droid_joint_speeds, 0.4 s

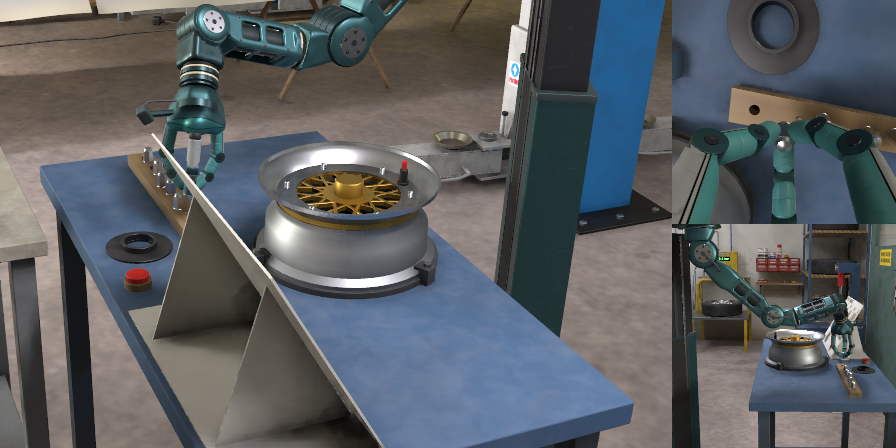R joints -35 41 66 36 -81 118, 509 383 84, 9 7 -99, 15 -99 -6, 9, tips 0 -12 151, 11 6 151, -11 6 152. Torso joints 745. Base. Camera 264 2001 813, 1 -90 -44, -100 -3 4

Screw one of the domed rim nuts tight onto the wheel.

[-0.14, -0.36, 0.97, 0.23, -0.21, -0.40, 0.81, 0.000, 0.015, -0.016, -0.016, -0.011, -0.026, 0.018, -0.010, -0.026, 0.000, 0.000, 0.000, 0.000]
